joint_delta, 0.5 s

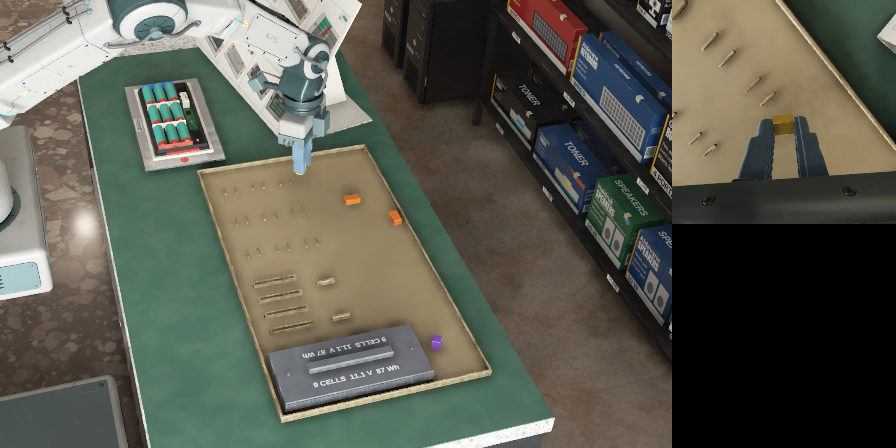R joints 21 51 37 92 -37 50 -112, 624 38 43, 1 0 -100, 60 80 1, 17. Torso joints 549. Base. Camera 219 -1300 1105, 25 71 -65, 95 -30 4

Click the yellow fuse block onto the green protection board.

R395403418586607452923483 B500500500
